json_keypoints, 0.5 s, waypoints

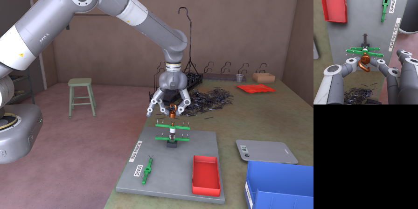R 666 149 184, 0 0 -100, -94 35 0, 21, tips 0 -25 175, 30 95 176, 0 20 177, -30 95 177. Base. Camera 384 -762 574, 22 91 -36, 97 -23 1
{"arm": {"points": [665.9, 148.8, 304.0, 685.7, 141.6, 184.1, 647.3, 155.9, 183.9], "thumb": [0.0, -24.6, 175.0], "index": [30.3, 95.0, 176.3], "middle": [0.0, 19.7, 177.4], "ring": [-30.3, 94.7, 176.6]}, "base": [0.0, 0.0, 0.000]}

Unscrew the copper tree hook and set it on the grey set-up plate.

{"arm": {"points": [615.5, 125.5, 280.6, 625.7, 117.6, 160.6, 604.9, 133.5, 160.6], "thumb": [0.0, -13.8, 171.0], "index": [30.3, 95.7, 175.8], "middle": [0.0, 2.2, 170.6], "ring": [-30.3, 94.6, 176.7]}}
